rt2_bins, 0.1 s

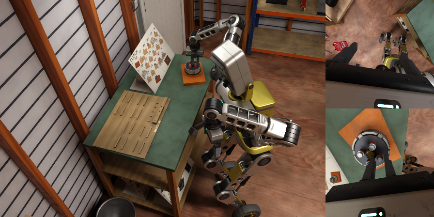R 84 -577 129, 0 0 -100, -88 47 0, 22. L 283 287 466, 0 0 -100, 0 -100 0, 110. Base. Camera 550 980 1527, -9 -66 -75, -97 24 -10

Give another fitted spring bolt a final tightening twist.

0 128 128 128 128 128 128 196 128 128 128 128 128 128 0 128 128 128
